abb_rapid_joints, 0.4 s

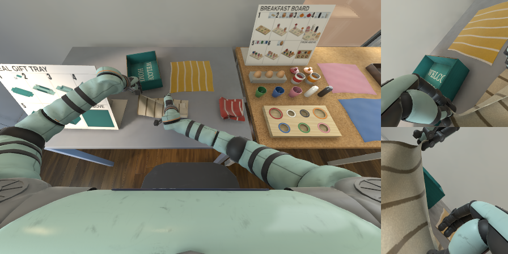R joints 39 -4 -58 67 -19 -66 96, 515 120 826, 49 8 -87, 85 14 50, 31, tips 13 18 104, 18 61 105, 3 61 105. L joints 37 56 -39 105 57 -75 67, 525 255 905, 3 0 -100, -100 8 -3, 0, tips 12 -43 103, 19 -44 106, 4 -32 101. Torso joints 296. Base. Head 0 60. Camera 95 2 1403, 43 0 -90, 0 -100 0
T_ROB_R: MoveAbsJ [39.2,-4.2,-57.7,66.6,-19.3,-66.3,96.2], vmax, fine, tool0;
T_ROB_R: g_MoveTo 31.1;
T_ROB_R: Set_thumb [12.9,17.6,104.1];
T_ROB_R: Set_index [17.7,61.2,105.1];
T_ROB_R: Set_middle [3.2,61.3,105.0];
T_ROB_L: MoveAbsJ [36.6,55.5,-39.4,105.3,57.0,-75.5,67.4], vmax, fine, tool0;
T_ROB_L: g_MoveTo 0.0;
T_ROB_L: Set_thumb [12.0,-43.0,102.6];
T_ROB_L: Set_index [18.6,-43.7,106.0];
T_ROB_L: Set_middle [4.2,-32.0,100.8];
Set_torso [295.9];
Set_base [0.0,0.0,0.0];
Set_head [0.0,60.3];

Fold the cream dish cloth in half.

T_ROB_R: MoveAbsJ [42.2,-3.7,-59.7,64.5,-16.9,-66.4,98.6], vmax, fine, tool0;
T_ROB_R: g_MoveTo 31.2;
T_ROB_R: Set_thumb [13.0,17.3,104.1];
T_ROB_R: Set_index [17.7,61.4,105.1];
T_ROB_R: Set_middle [3.2,60.5,104.4];
T_ROB_L: MoveAbsJ [36.7,55.5,-39.4,105.4,57.0,-75.5,67.4], vmax, fine, tool0;
T_ROB_L: Set_thumb [16.8,-69.4,86.2];
T_ROB_L: Set_index [14.6,-20.1,92.8];
T_ROB_L: Set_middle [4.6,-28.6,98.3];
